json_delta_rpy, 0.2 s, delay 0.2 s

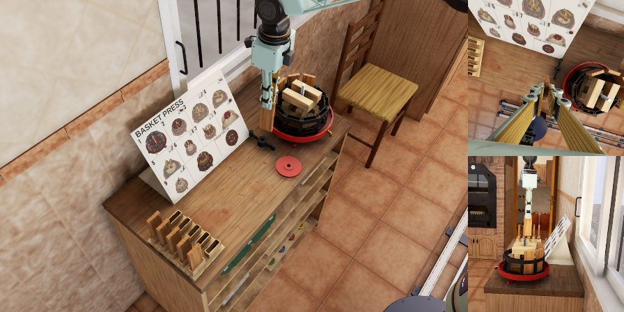R 903 27 1156, -1 1 -100, 16 -99 -1, 11. Camera 375 819 2051, 41 -47 -78, -77 -64 -1

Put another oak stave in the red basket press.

{"arm": {"position": {"x": 10.9, "y": -39.6, "z": -7.1}, "rotation": {"roll": 0.5, "pitch": 0.2, "yaw": -7.7}, "grip": 0.00}}
